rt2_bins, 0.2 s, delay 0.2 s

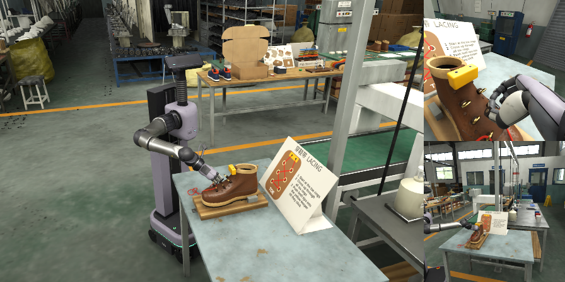R 614 -288 161, 17 63 -75, 97 -25 1, 0, tips 14 33 90, 16 44 91, 6 36 58, -8 35 51. Base. Camera 1423 -1220 968, -61 66 -44, 74 68 -1

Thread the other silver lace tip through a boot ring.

0 132 137 142 100 139 108 255 128 128 128 128 128 128 128 128 128 128 128 128 128 128 128
